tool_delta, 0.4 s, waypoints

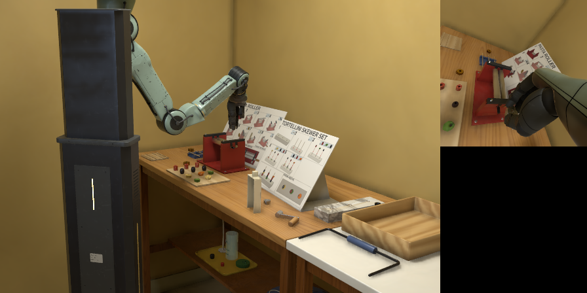R 61 457 2347, 0 100 0, 4 0 100, 12, tips 20 39 148, 30 70 150, 7 70 149, -13 52 67. Base. Camera 1523, 0 23 97, 100 -1 0

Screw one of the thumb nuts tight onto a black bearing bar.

R543537528499503465488t505535485i497478491m500485493r500500500 B500500500
